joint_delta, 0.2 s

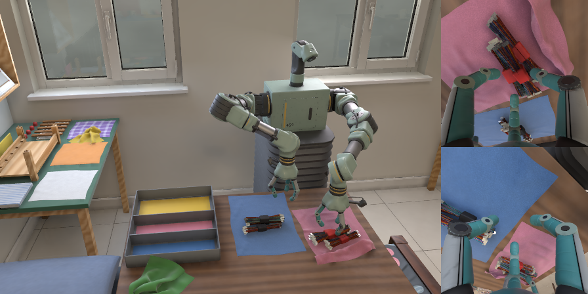R joints 115 31 -125 118 -100 73 146, 427 -147 83, 0 0 -100, -4 100 0, 61, tips 0 -39 146, 34 19 146, -33 19 146. L joints 98 -6 -122 44 -86 88 25, 618 -16 60, 0 1 -100, 99 12 0, 58, tips 0 39 146, 31 -18 146, -31 -18 146. Torso joints 242. Base. Camera 1656 -543 973, -88 10 -47, 12 99 -2

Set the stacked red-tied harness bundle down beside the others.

R500500500500500500500501t500500500i500500500m500500500 L480474485459493511496504t500501500i503499500m497499500 B500500500
